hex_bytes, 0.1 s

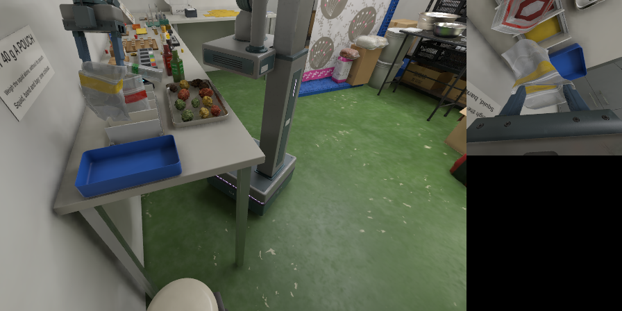R -307 177 520, -1 95 -30, 100 1 1, 65. Base. Camera 1236, 0 66 75, 100 0 0

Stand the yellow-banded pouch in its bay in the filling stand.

8378927FB7BB81A730613800800800
